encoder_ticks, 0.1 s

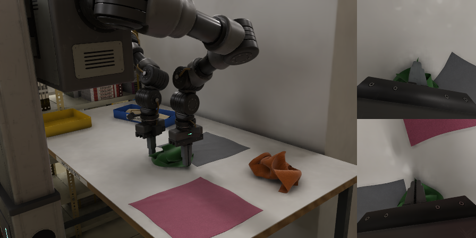R joints 75 -2 -121 91 -59 -16 96, 399 -23 25, 0 0 -100, -100 6 0, 2. L joints 70 20 -117 106 -61 -27 94, 374 154 14, 0 0 -100, 98 19 0, 0. Torso joints 858. Base. Camera -288 -893 514, 58 76 -29, 79 -61 -4
2901,2028,668,3083,1375,1869,3138,2,2843,2277,712,3250,1356,1737,3116,0,858,0,0,2048

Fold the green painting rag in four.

2905,2028,670,3084,1371,1878,3134,0,2846,2280,713,3255,1352,1739,3119,0,858,0,0,2048
